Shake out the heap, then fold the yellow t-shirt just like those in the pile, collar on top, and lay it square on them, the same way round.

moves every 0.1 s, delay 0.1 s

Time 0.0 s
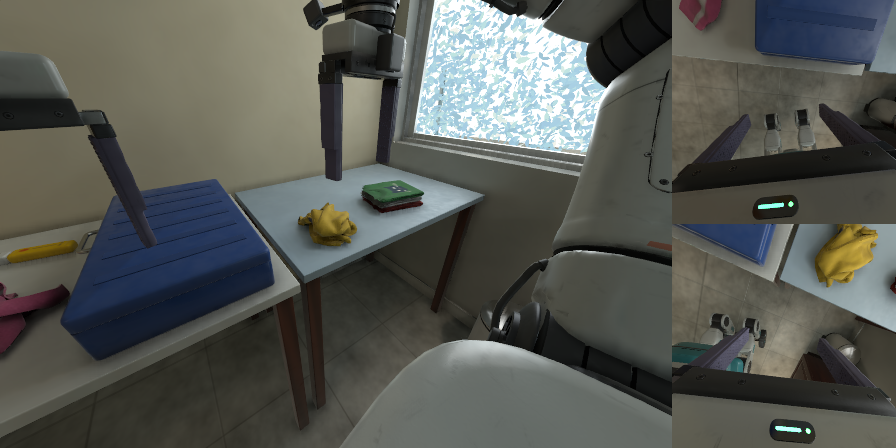C529 R511524345500600500566500575128e574484315 L434536294500600500565500576128e429485221 E451529

hold
B500500498
B500500493
B500500485
B500500478
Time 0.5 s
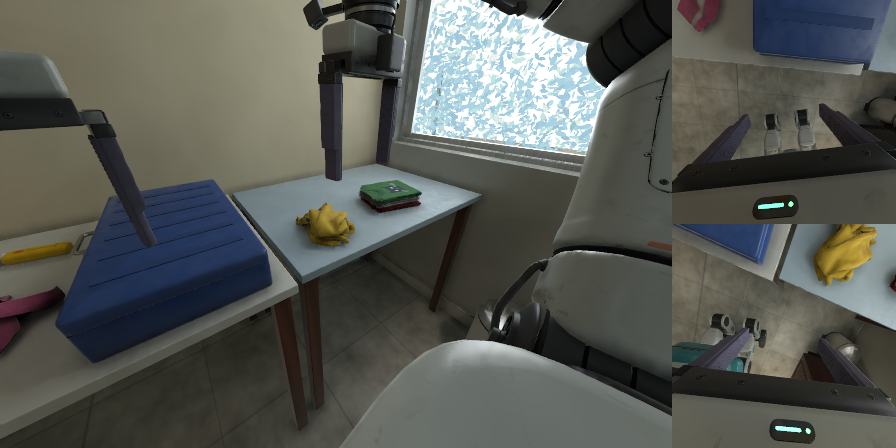C529 R511524345500600500566500575128e574484316 L434536294500600500565500576128e429485221 E451529

R501500500 B500500471
B500500464
L501500501 B500500458
B500500452
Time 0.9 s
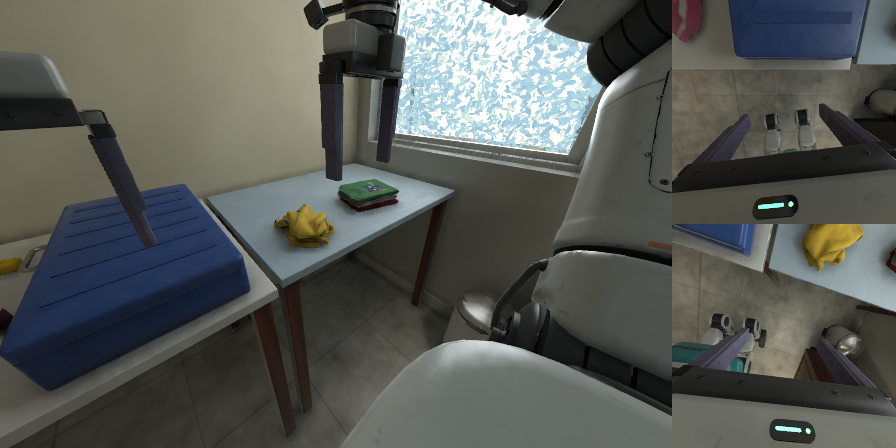C529 R511524345500600500566500575128e573484316 L434536294500600500565500576128e429485220 E451529

R501500500 B500500446
B500500440
B500500435
B500500431
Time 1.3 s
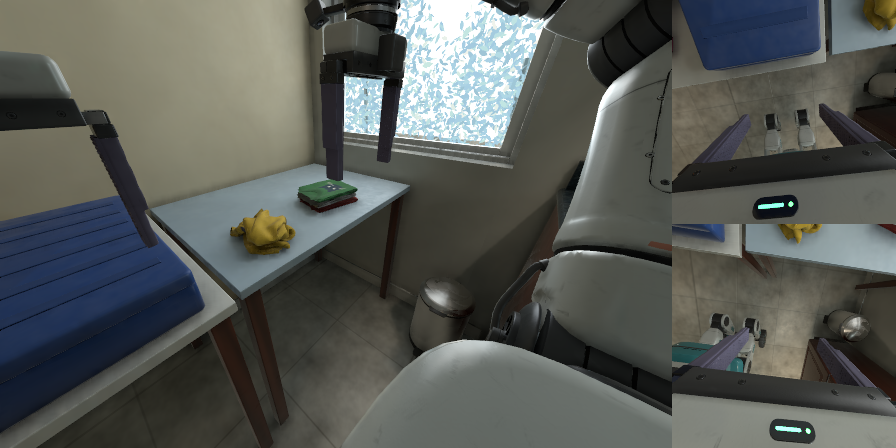C529 R512524345500600500566500575128e572485317 L434536294500600500565500576128e429485219 E451529

B500500428
B500500425
B500500422
B500500420
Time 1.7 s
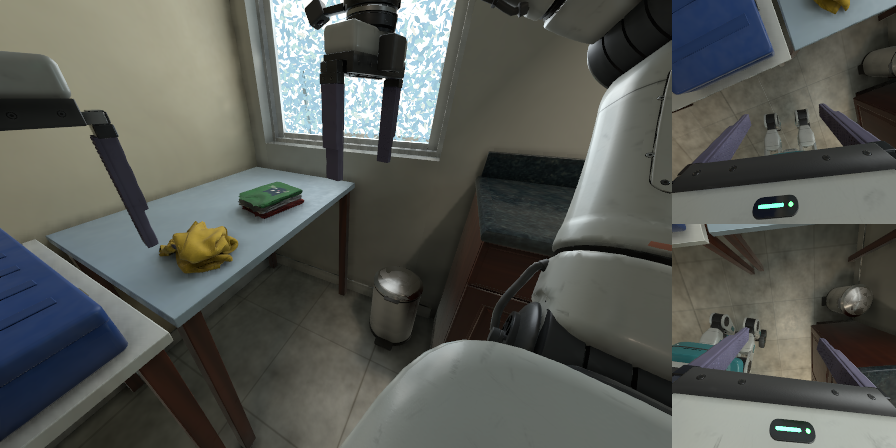C529 R512524345500600500566500575128e572485317 L434536294500600500565500576128e429485219 E451529

R501500500 B500500419
B500500419
L501500500 B500500419
B500500419
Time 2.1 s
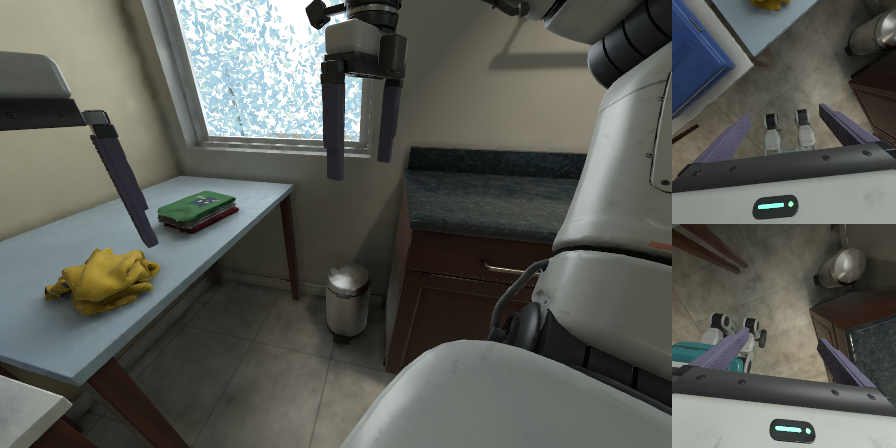C529 R512524345500600500566500575128e572485317 L434536294500600500565500576128e429485219 E451529

B500500420
B500500422
B500500425
B500500429
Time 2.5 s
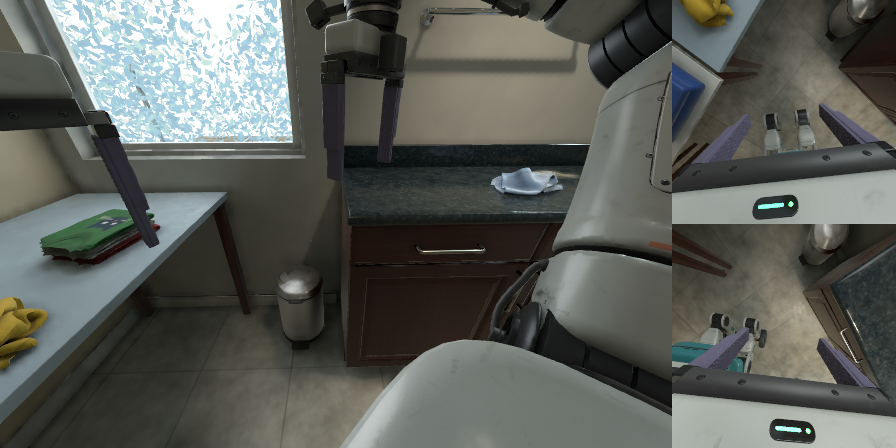C529 R512524345500600500566500575128e572485317 L434536294500600500565500576128e429485219 E451529

L499500500 B500500433
R499500500 B500500437
B500500441
B500500447
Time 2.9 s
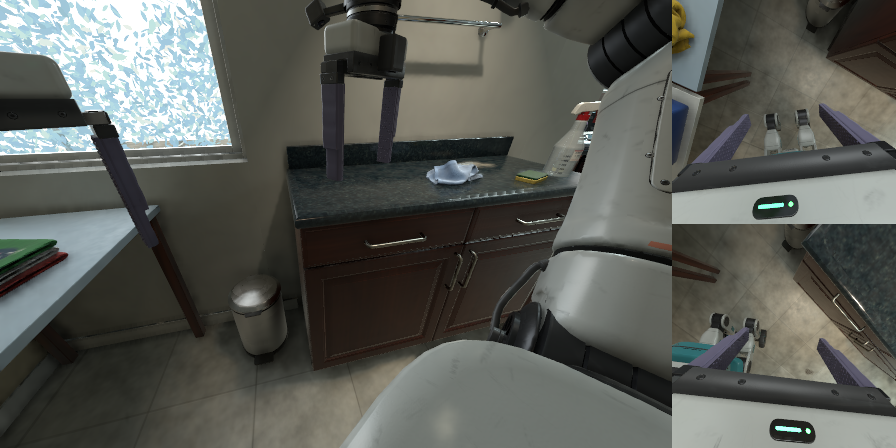C529 R512524345500600500566500575128e573485317 L434536294500600500565500576128e429485220 E451529

B500500453
B500500459
B500500465
R499500500 B500500472
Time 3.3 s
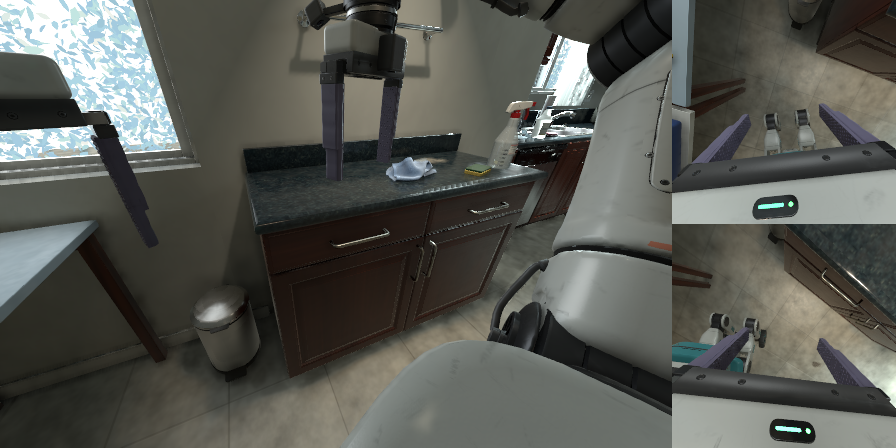C529 R511524345500600500566500575128e573485316 L434536295500600500565500576128e429485220 E451529

L499500499 B500500479
B500500486
R499500500
B503500499
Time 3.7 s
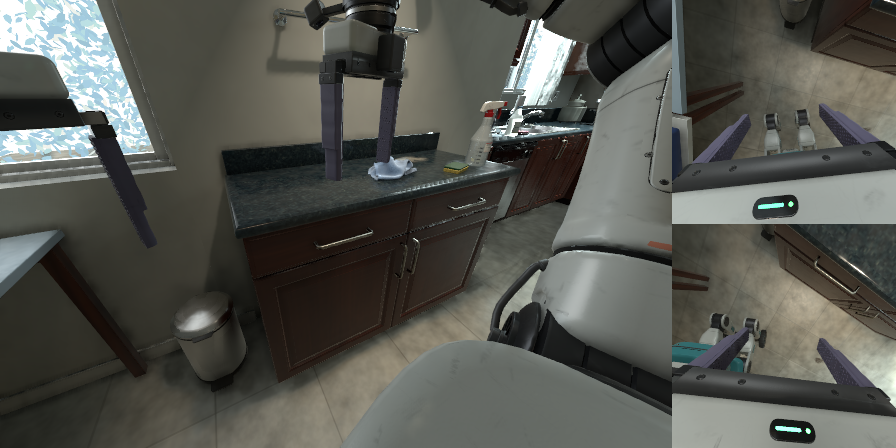C529 R511524345500600500566500575128e574484315 L434536294500600500565500576128e428485221 E451529

B510500500
B518500500
B527500500
B535500500
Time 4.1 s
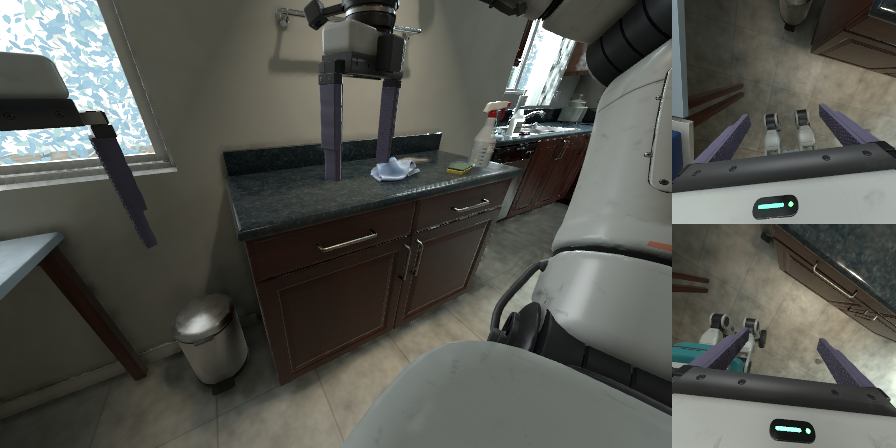C529 R511524345500600500566500575128e575484314 L434536294500600500565500576128e429485220 E451529

B543500500
B549500500
B555500500
B560500501
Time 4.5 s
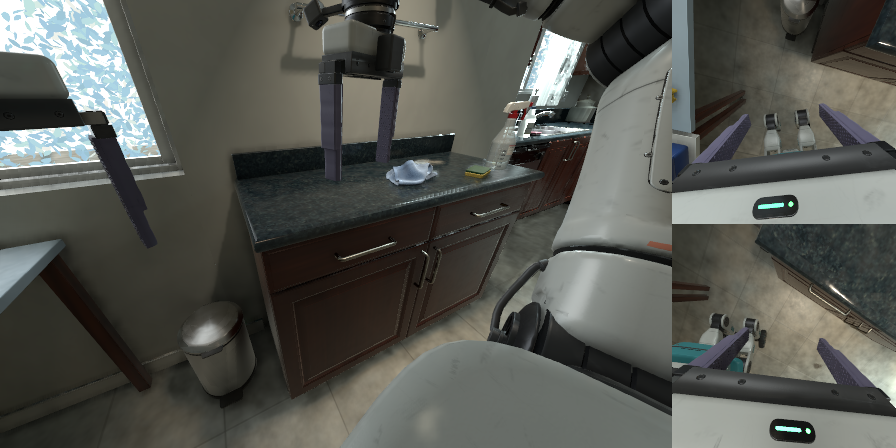C529 R511524345500600500566500575128e577484313 L434536294500600500565500576128e431485219 E451529

B563500501
B566500500
B568500500
B568500500
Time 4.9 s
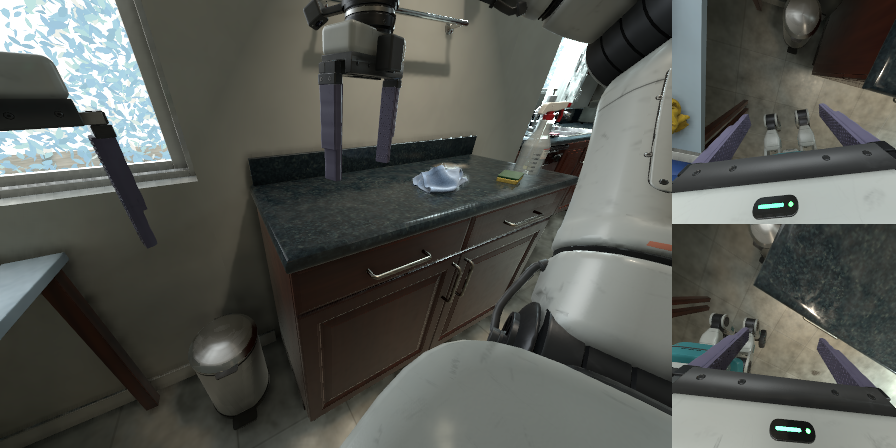C529 R511524345500600500566500575128e577484313 L434536294500600500565500576128e431485219 E451529

B568500500
B566500500
B563500501
B559500501
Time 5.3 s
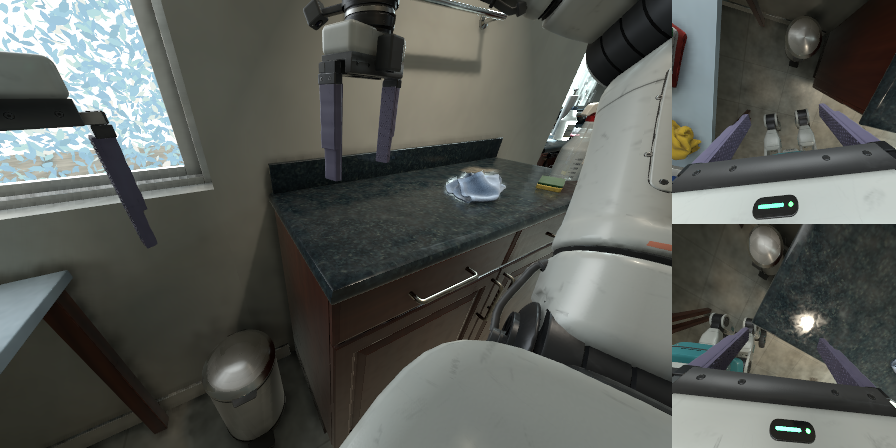C529 R511524345500600500566500575128e577484313 L434536294500600500565500576128e431485219 E451529

B555500500
B549500500
B542500500
B535500500
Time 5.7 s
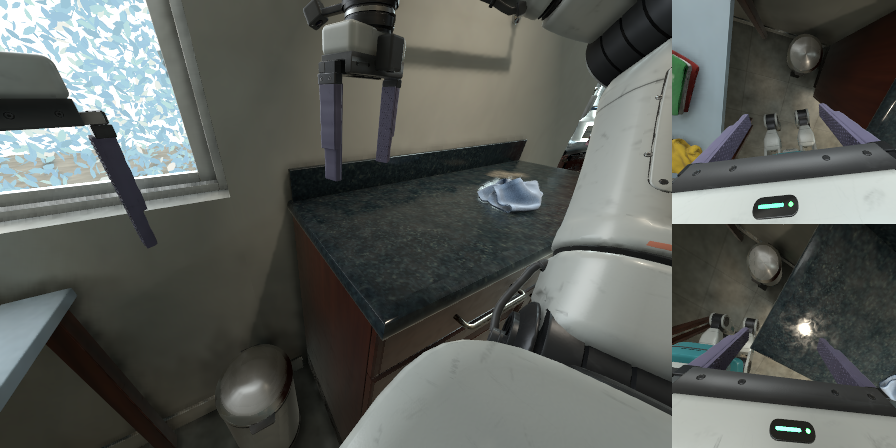C529 R511524345500600500566500575128e576484313 L434536294500600500565500576128e431485219 E451529

B527500500
B519500500
B510500500
B503500502
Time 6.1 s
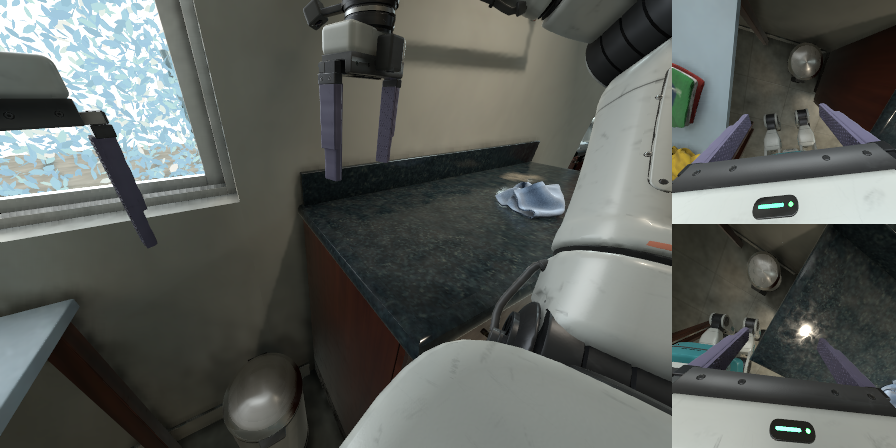C529 R511524345501600500566500575128e575484315 L434536294500600500565500576128e429485221 E451529

B501500507
B502500515
B504500524
R499500500 L499500499 B506500532
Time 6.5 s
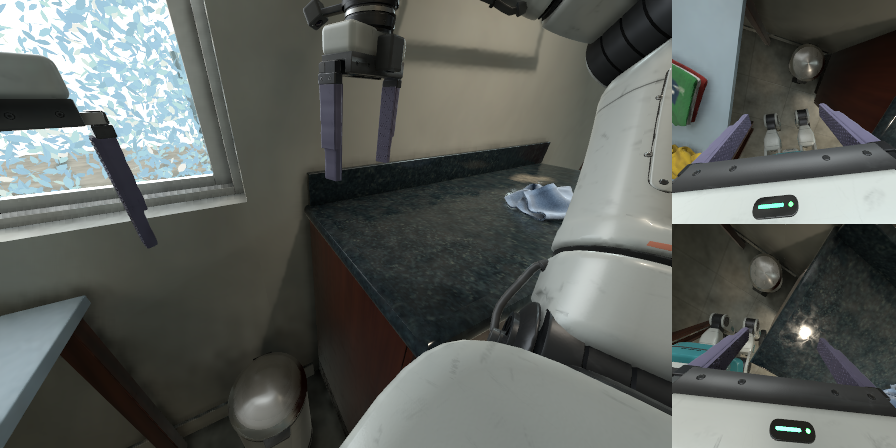C529 R511524345500600500566500575128e575484314 L434536294500600500565500576128e429485222 E451529

B508500539
R499500500 L499500500 B510501547
R499500500 B511501554
B511501559
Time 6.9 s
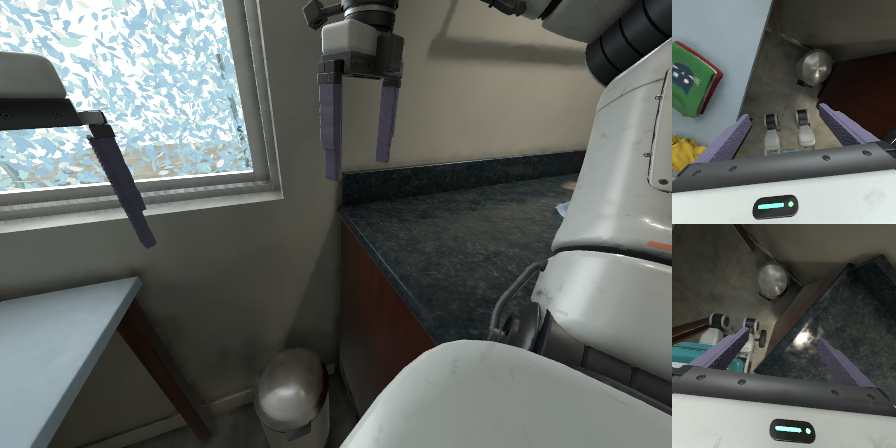C529 R511524345500600500566500575128e577484313 L434536294500600500565500576128e429485222 E451529

B512500564
R500500500 L500500499 B513500569
B514501574
R499500500 B515502577
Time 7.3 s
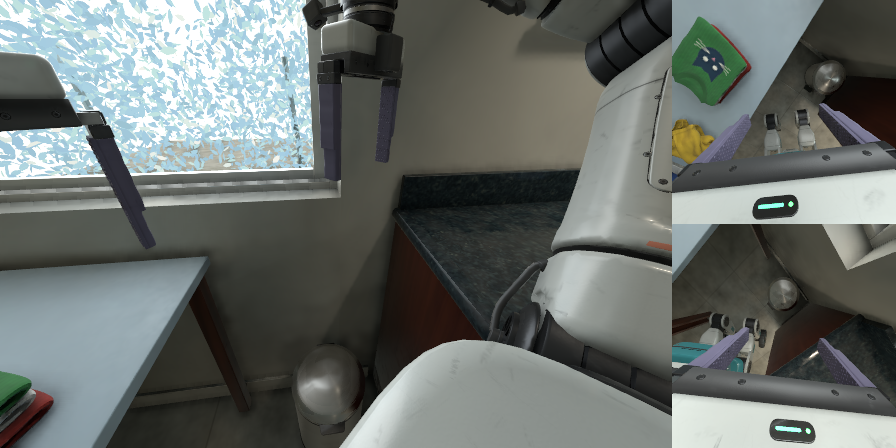C529 R511524345500600500566500575128e577484313 L434536294500600500565500576128e429485223 E451529

B515501579
B515501580
B515501580
B515501580
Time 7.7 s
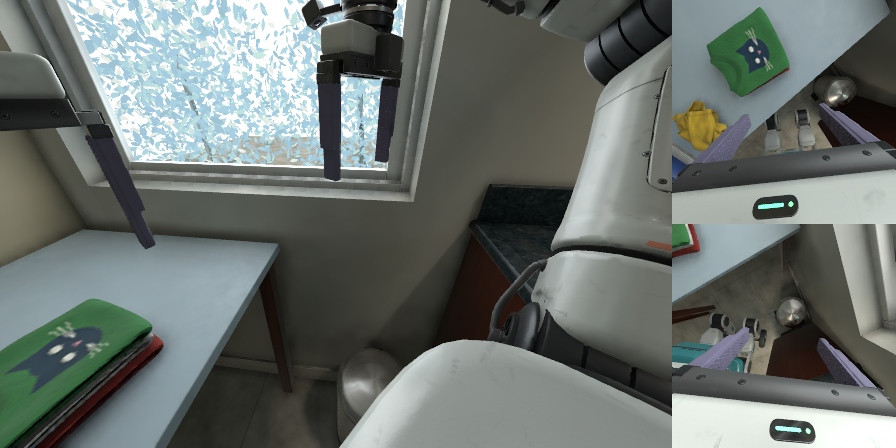C529 R511524345500600500566500575128e577484313 L434536294500600500565500576128e429485223 E451529

B515501579
B514501576
B514501573
B513501569
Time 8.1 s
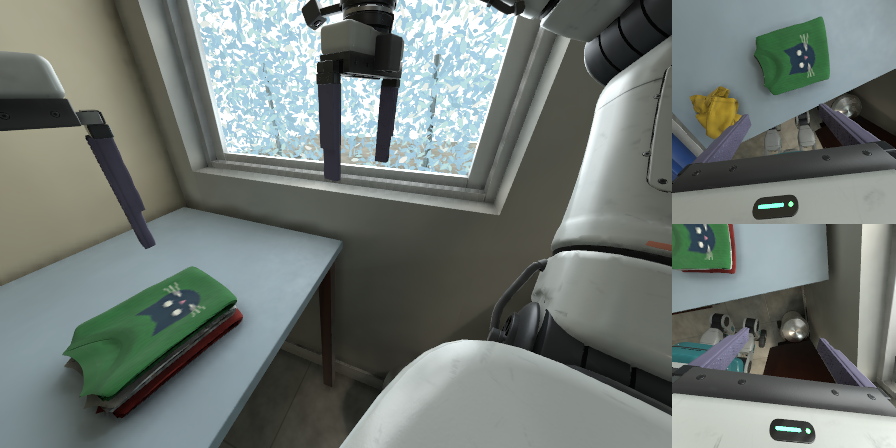C529 R511524345501600500566500575128e577484313 L434536294500600500565500576128e429485223 E451529

B512501565
B511501560
B510500553
B509500546
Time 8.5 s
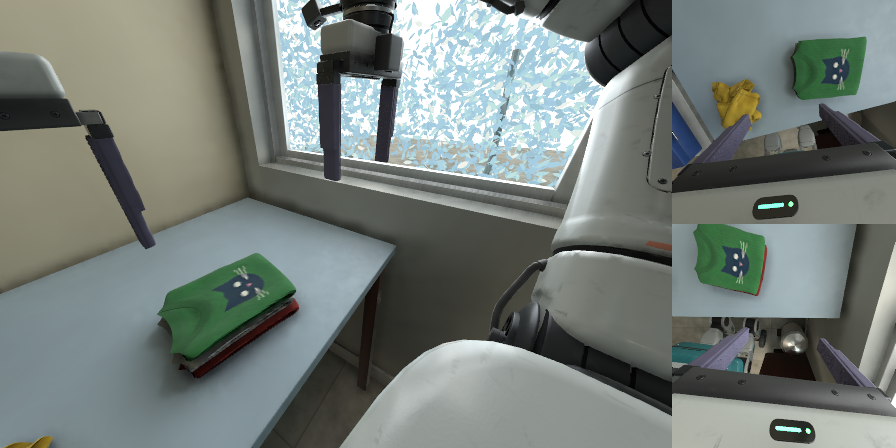C529 R511524345501600500566500575128e576484314 L434536294500600500565500576128e429485222 E451529

R501500500 B508500540
B506500532
R501500500 B504500524
L501499501 B503500516
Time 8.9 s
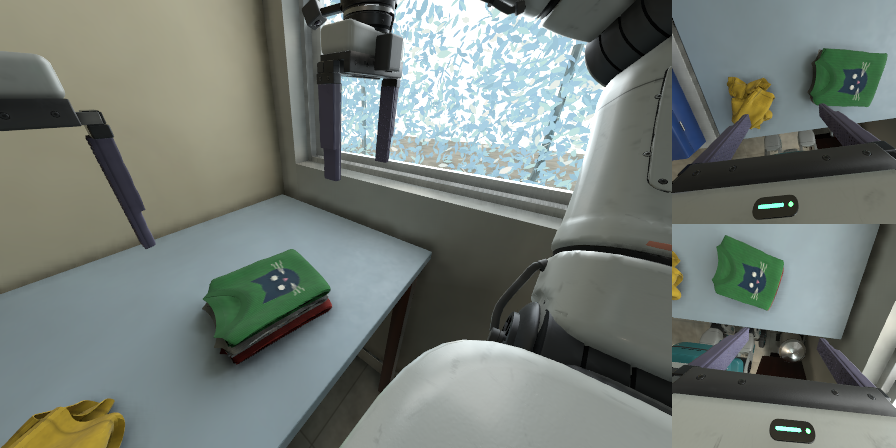C529 R511524345501600500566500575128e575484314 L434536294500600500565500576128e428485221 E451529

R502500500 L501500501 B502500508
R501500500
L501500500
hold
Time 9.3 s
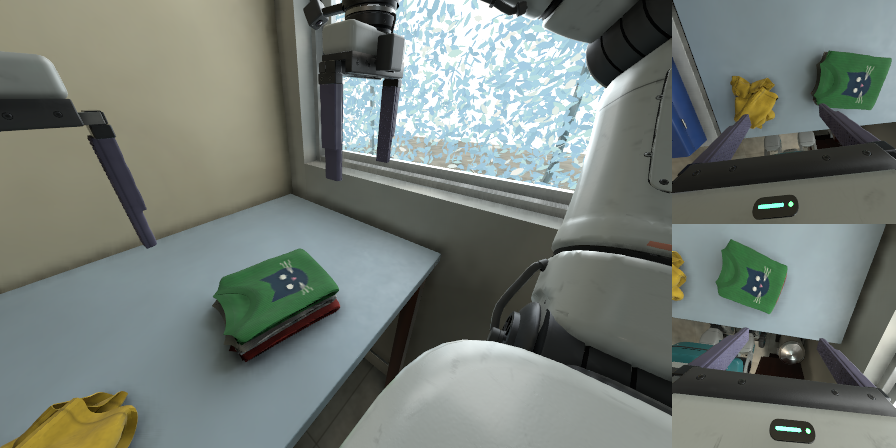C529 R511524345500600500566500575128e574484315 L434536294500600500565500576128e428485221 E451529

hold
hold
R500498500 L500498500
R500493500e500493500 L500493500e500493500
R500486500e500485500 L500486500e500485500
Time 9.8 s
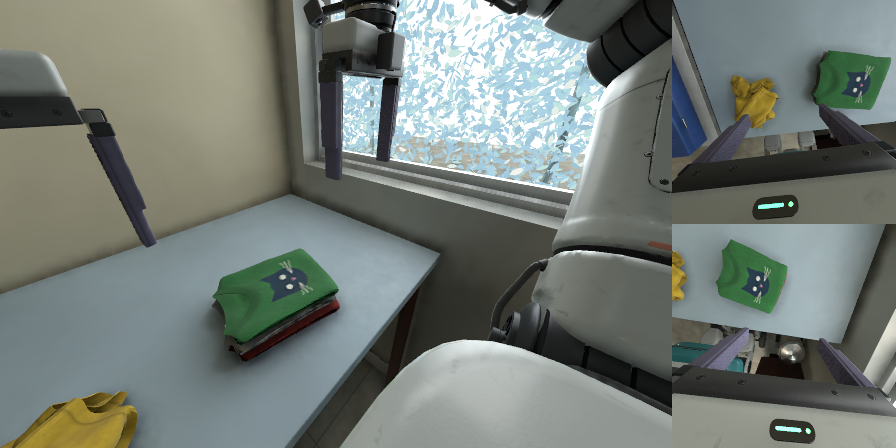C529 R511524345500600500566500575128e574485315 L434535294500600500565500576128e429485221 E451529

R500480500e500480500 L500480500e500480500
R500476500e499478499 L500476500e501479501
R500475500e498478499 L500475500e501479501
R500478500e499479500 L500478500e500480500
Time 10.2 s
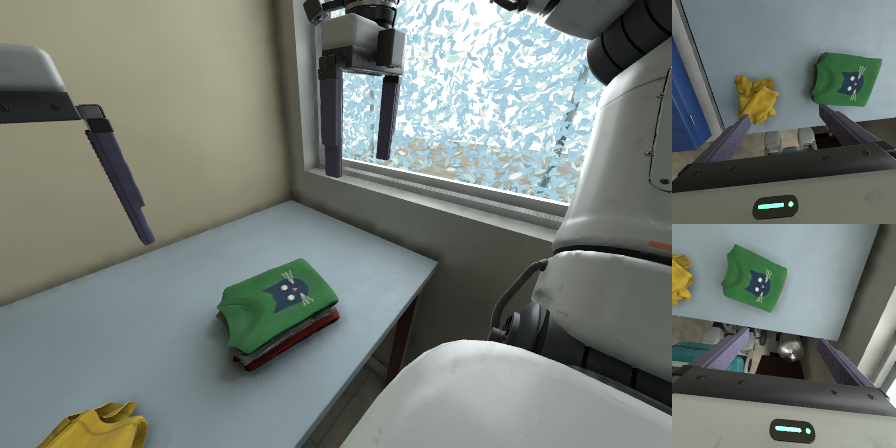C529 R511523345500600500566500575128e574485315 L434534294500600500565500576128e429486221 E451529

R500480500e500480500 L500480500e500480500
R500481500e500480500 L500481500e500480500
R500481500e500480500 L500481500e500480500
R500480500e500480500 L500480500e500480500
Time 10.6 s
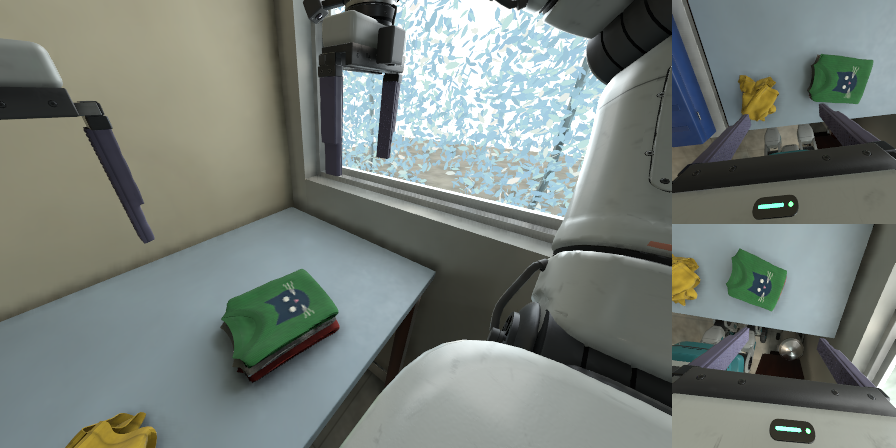C529 R511522345500600500566500575128e574485315 L434534294500600500565500576128e429486221 E451529

R500480500e500480500 L500480500e500480500
R500480500e500480500 L500480500e500480500
R500480500e500480500 L500480500e500480500
R500480500e500480500 L500480500e500480500
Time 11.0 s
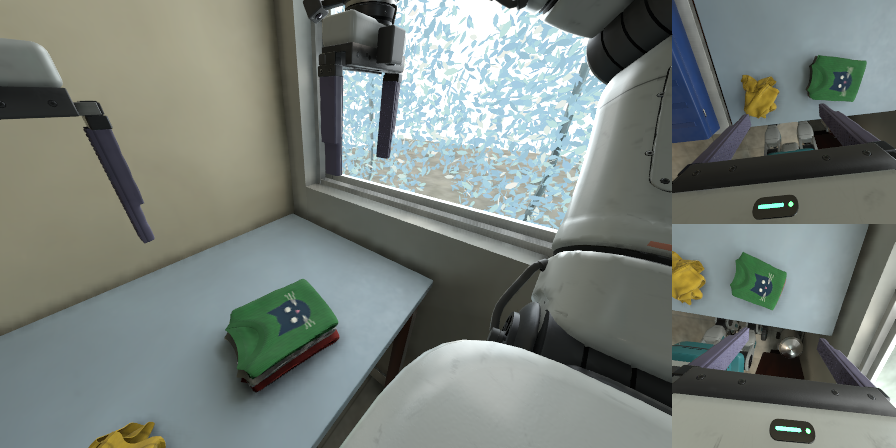C529 R511522345500600500566500575128e574485315 L434534294500600500565500576128e429486221 E451529

R500481500e501481500 L500481500e500480500
R500484500e501482501 L500483500e499481500
R500488500e503484502 L500488500e497482499
R500494500e502490501 L500494500e498489499
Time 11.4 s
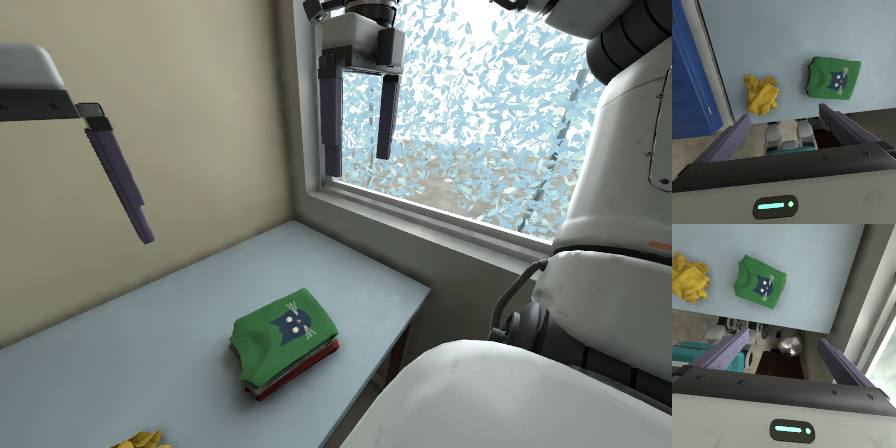C529 R511523345500600500566500575128e574485315 L434535294500600500565500576128e429486221 E451529

hold
hold
hold
hold
hold
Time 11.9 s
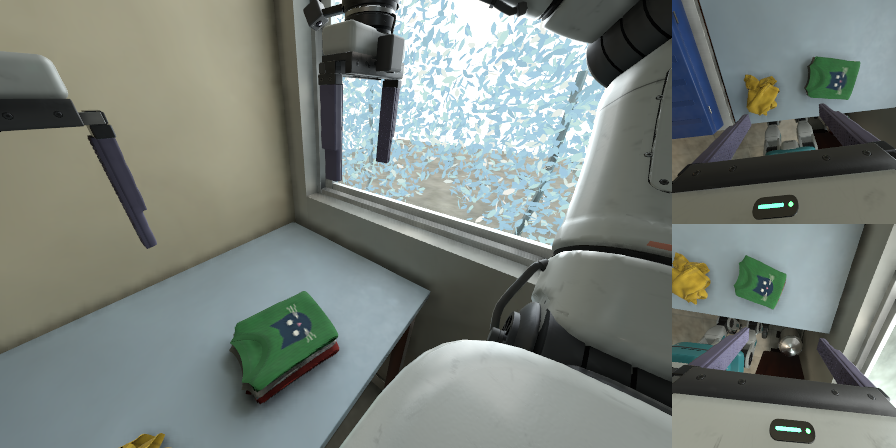C529 R511524345500600500566500575128e574484315 L434536294500600500565500576128e428485221 E451529

E512507
E538524
E571545
E600563
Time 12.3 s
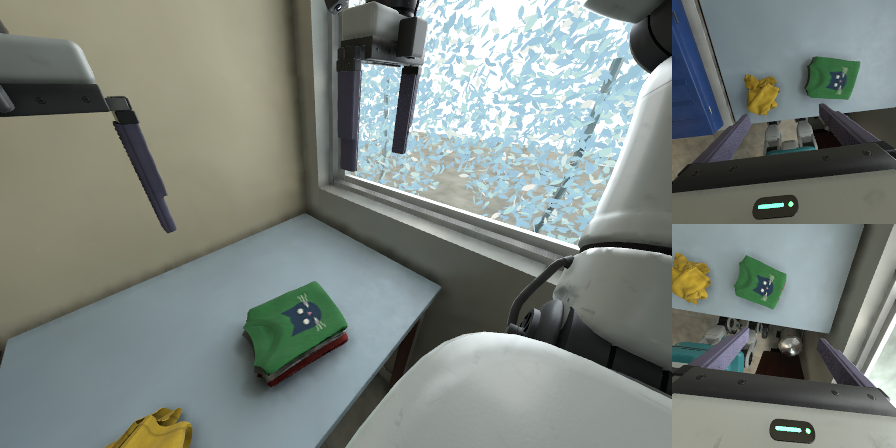C532 R521523344500600500572500569128e582483309 L440534300500600500572500569128e428484228 E456533

E616572
E614570
E593557
E559536
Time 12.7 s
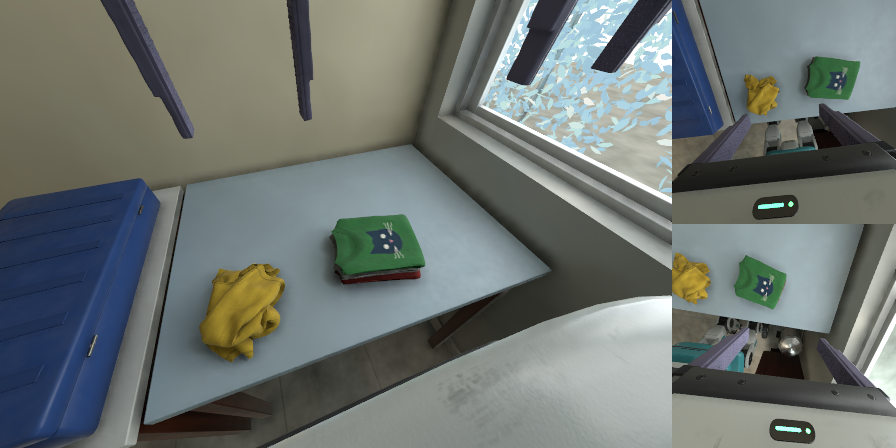C550 R572517325500600500596500528128e609478265 L479529324500600500596500528128e435479265 E483550

hold
hold
hold
hold
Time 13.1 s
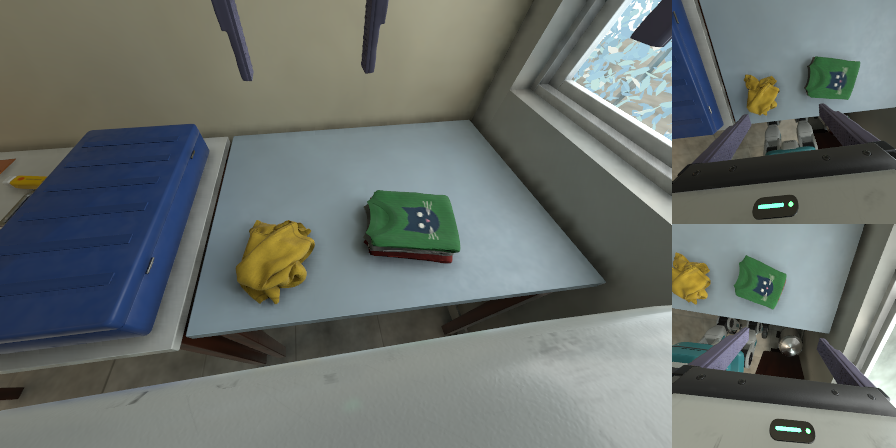C555 R584516314500600500599500513128e612476250 L493528327500600500599500514128e441477276 E492555

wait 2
L497509500500503500494
L494519500500507500482
L490529501500511500500
L488536501500514500471e478508505
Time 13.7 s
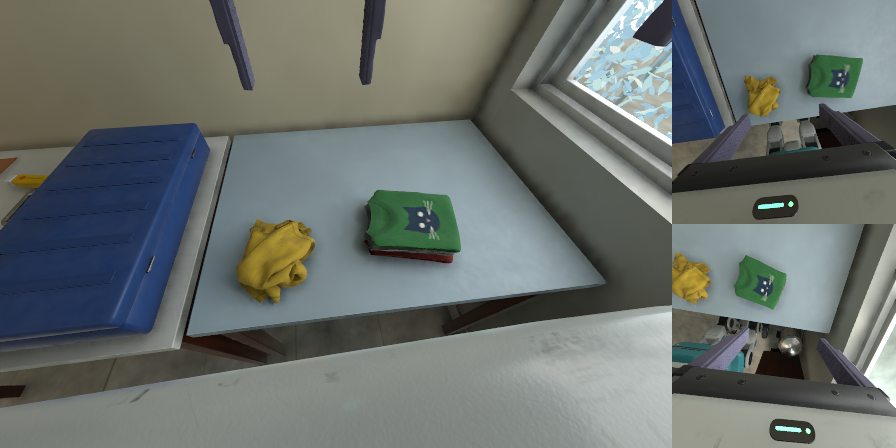C555 R585516314500600500599500513128e612476250 L492532327500600500600500509128e438478277 E492555

L487540500500515500500e478510506
L486540500500515500486e478512506
L486540500500515500500e480514507
L487540501500515500488e482515507
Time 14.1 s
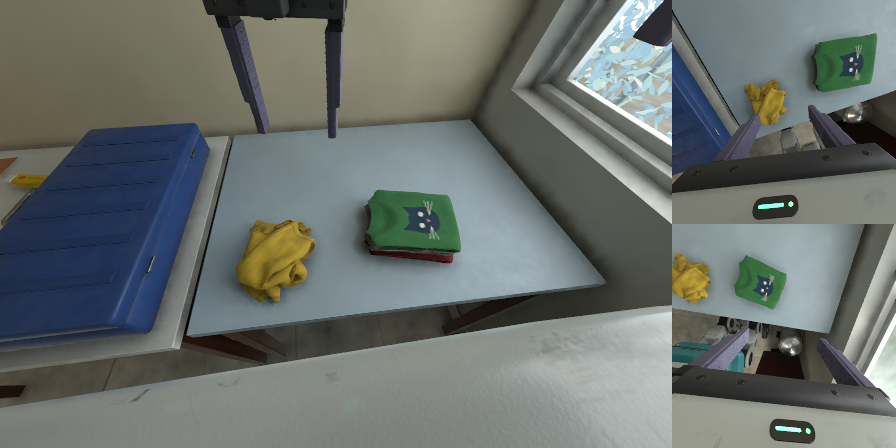C555 R585516314500600500599500513128e612476250 L486549327500600500599500486087e428483280 E492555

L487540501500515500500e483515507
L486540500500515500489e484516507
L487540500500515500500e485517507
L487539500500515500488e486518507
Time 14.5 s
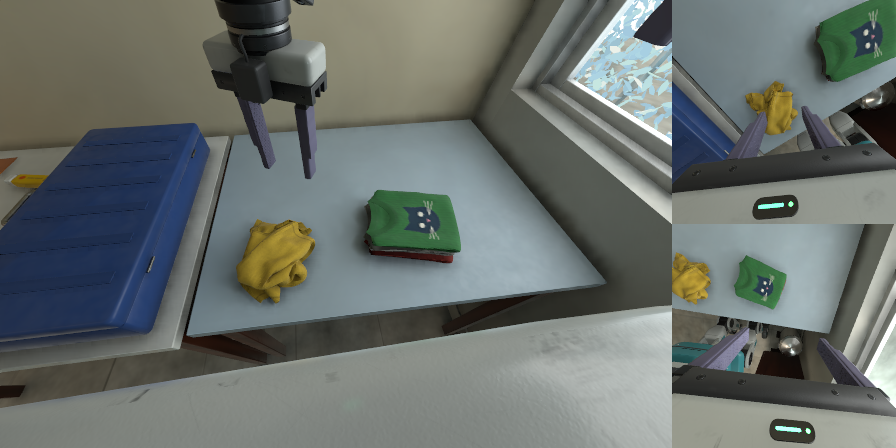C555 R585516314500600500599500513128e612476250 L480567328500600500593500463064e420490283 E492555

L486539500500515500500e487519507
L486540500500515500488e488519506
L487540501500515500500e489519506
L488538501500515500494e491519506
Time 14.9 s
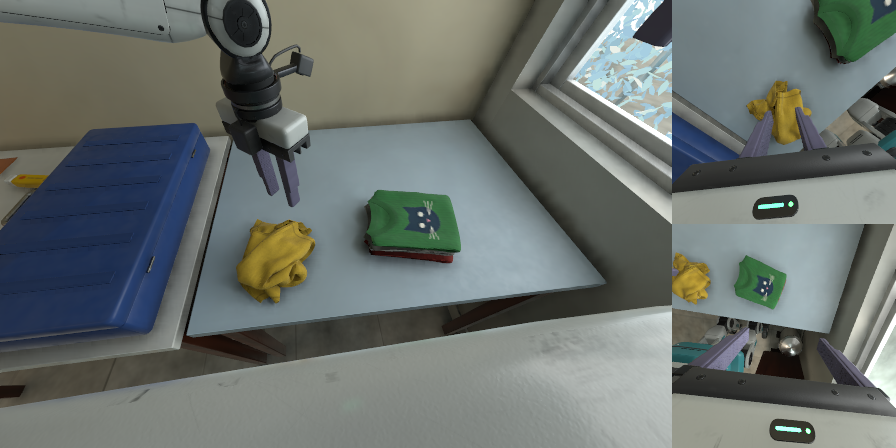C555 R585516314500600500599500513128e612476250 L474585328500600500582500442040e415498286 E492555

L490531500500512500500e493516504
L492522500500508500500e495511502
L496511500501504500500
hold
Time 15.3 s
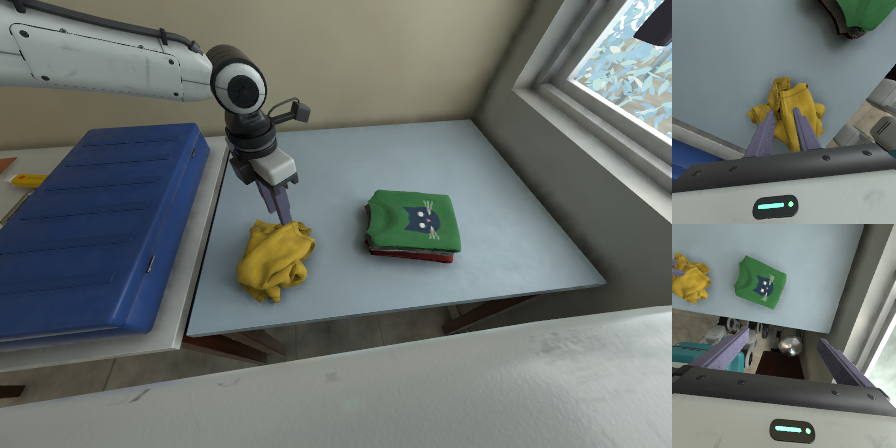C555 R585516314500600500599500513128e612476250 L470599328500600500570500428034e412505288 E492555

L500500500500500500500
hold
hold
L500503499
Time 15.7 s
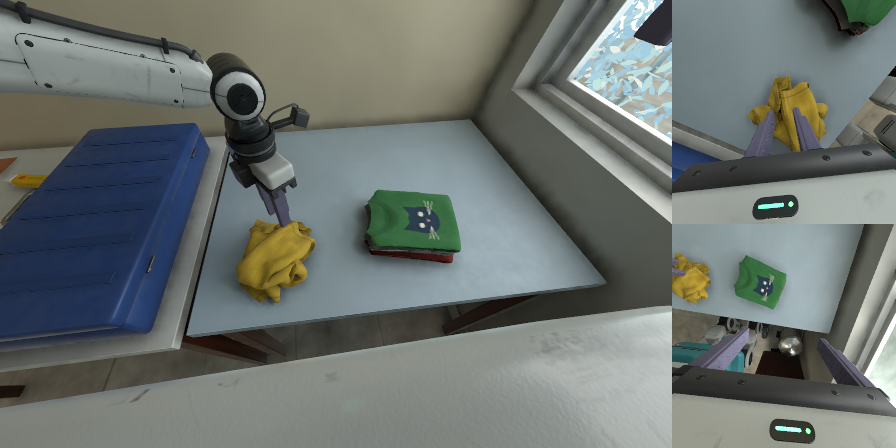C555 R585516314500600500599500513128e612476250 L469600328500600500569500428034e411505288 E492555

L499507497
L499511496
L499513496
L499515497
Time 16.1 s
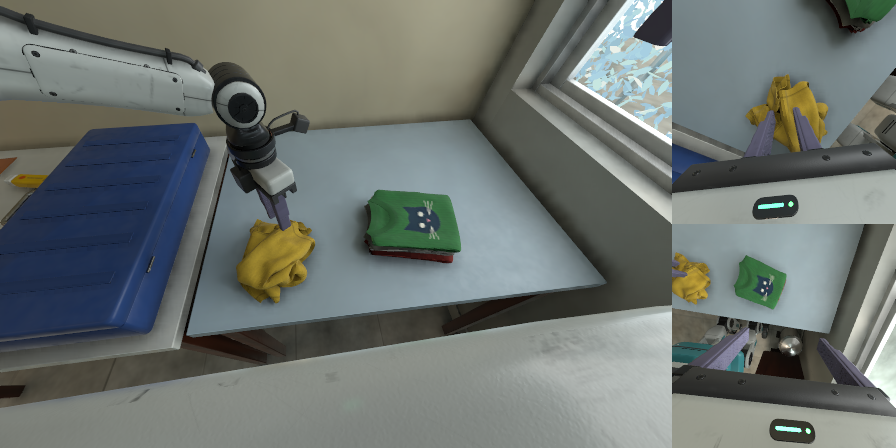C555 R585516314500600500599500513128e612476250 L469603327500600500569500427034e411507288 E492555

L499516498
L500515499
L501515500
L500512500
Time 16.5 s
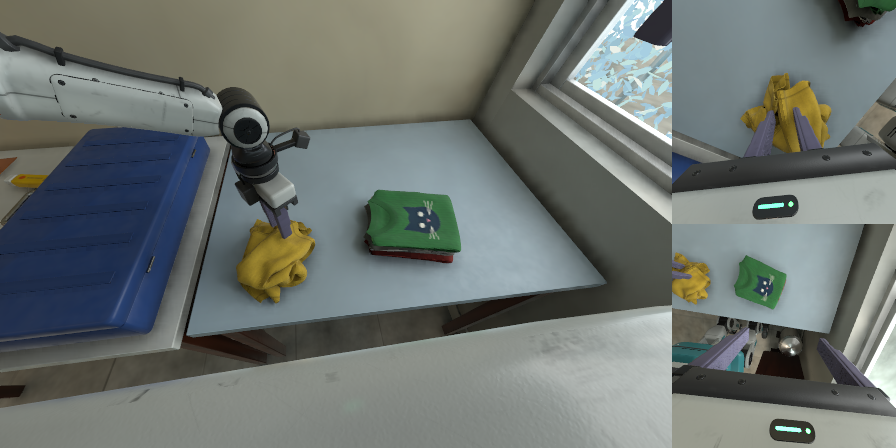C555 R585516314500600500599500513128e612476250 L469609326500600500569500428034e411510289 E492555

L500508500
L500505500
hold
hold
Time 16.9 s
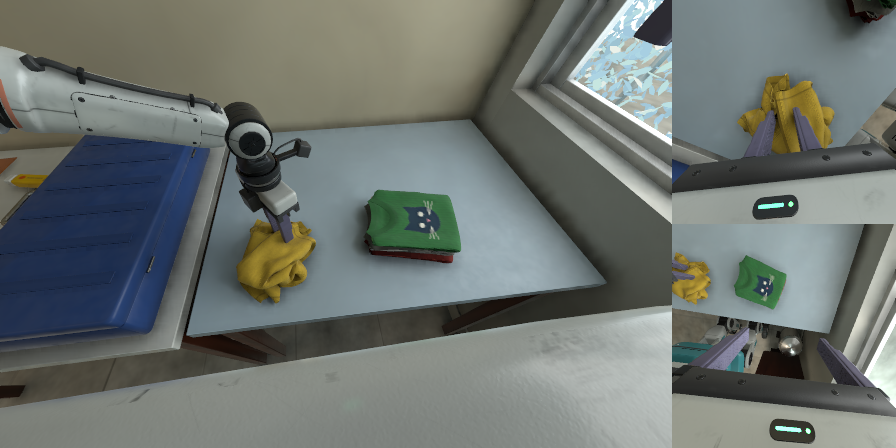C555 R585516314500600500599500513128e612476250 L469613326500600500569500428034e411512290 E492555

hold
hold
L500499500500500500490
L500500500500500500490
L500500500500500500490
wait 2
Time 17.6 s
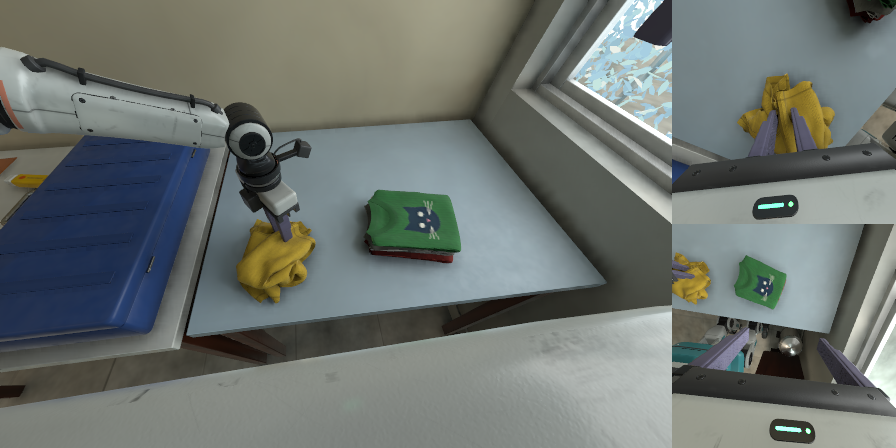C555 R585516314500600500599500513128e612476250 L469613326500600500569500428024e411512290 E492555

hold
L500500500500500500493
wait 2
L500500500500500500504
L500500500500500500504
hold
